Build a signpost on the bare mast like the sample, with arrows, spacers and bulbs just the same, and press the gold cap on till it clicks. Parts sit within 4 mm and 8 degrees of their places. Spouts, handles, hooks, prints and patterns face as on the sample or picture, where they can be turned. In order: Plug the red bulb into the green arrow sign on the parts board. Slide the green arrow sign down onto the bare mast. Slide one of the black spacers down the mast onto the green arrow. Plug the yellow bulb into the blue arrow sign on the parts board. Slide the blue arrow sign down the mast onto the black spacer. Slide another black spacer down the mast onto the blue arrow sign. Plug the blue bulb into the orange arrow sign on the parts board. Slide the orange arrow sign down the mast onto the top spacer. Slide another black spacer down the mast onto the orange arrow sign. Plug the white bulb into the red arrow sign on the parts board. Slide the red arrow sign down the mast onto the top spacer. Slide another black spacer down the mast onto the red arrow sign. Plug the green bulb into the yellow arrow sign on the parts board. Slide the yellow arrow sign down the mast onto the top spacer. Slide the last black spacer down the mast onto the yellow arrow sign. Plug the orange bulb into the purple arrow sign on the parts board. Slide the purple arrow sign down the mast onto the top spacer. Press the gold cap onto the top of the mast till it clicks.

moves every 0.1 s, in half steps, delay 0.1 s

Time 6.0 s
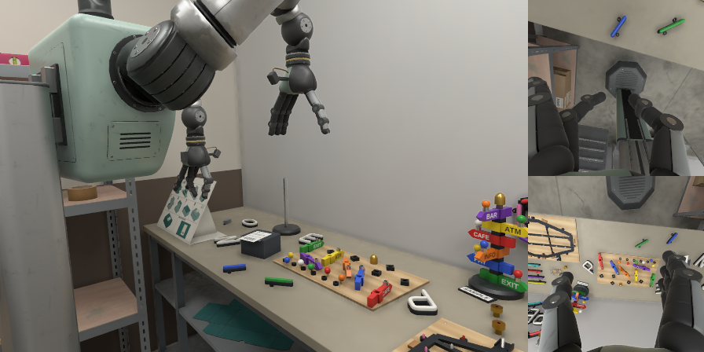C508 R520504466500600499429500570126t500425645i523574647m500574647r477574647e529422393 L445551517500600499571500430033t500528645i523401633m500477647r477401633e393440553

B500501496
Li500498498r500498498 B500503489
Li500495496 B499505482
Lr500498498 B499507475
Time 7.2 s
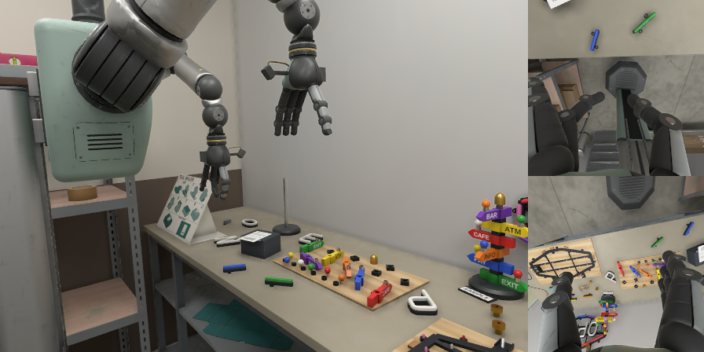C508 R519505439499600499453500588126t500425645i523574647m500574647r477574647e508422369 L463551510500600499547500412033t500527645i523399631m500476647r477405635e421440560

B499521427
B499522424
B499523420
B499524418
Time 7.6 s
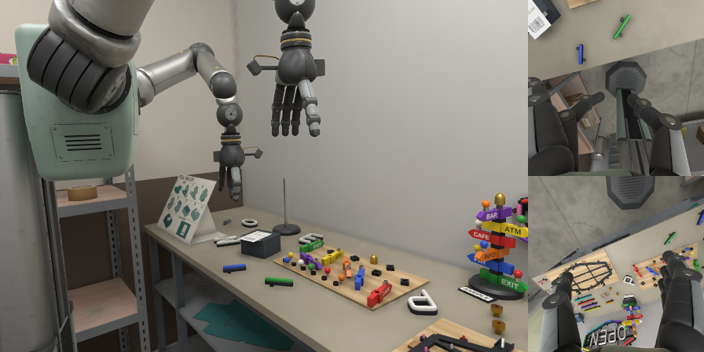C508 R513504420499600499475500597126t500425645i523574647m500574647r477574647e487422354 L475551501500600500525500403033t500527645i523399631m500476647r477405635e445440560

B498524417
B498525416
B499524417
B499524418
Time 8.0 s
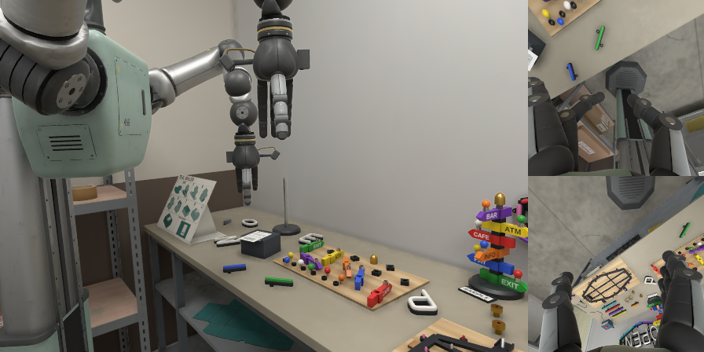C508 R502504401499600500500500600126t500425645i523574647m500574647r477574647e459422344 L485551489500600500500500400033t500527645i523399631m500476647r477405635e470440553

B499523419
B498523421
B499522422
B499521426
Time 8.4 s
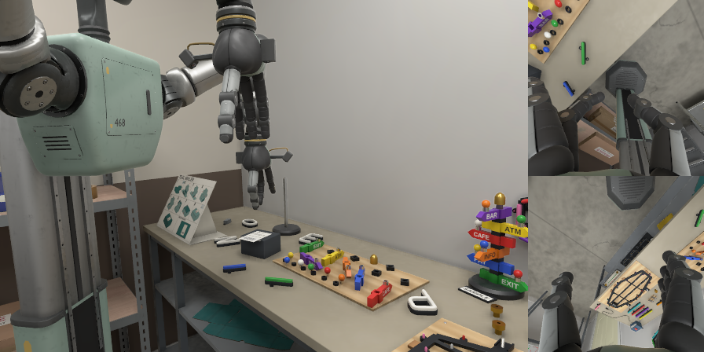C508 R486504385499600500525500597126t500425645i523574647m500574647r477574647e431422340 L492551475499600500475500403033t500527645i523399631m500476647r477405635e494440541

B499520430
B498519434
B498518438
B499517443
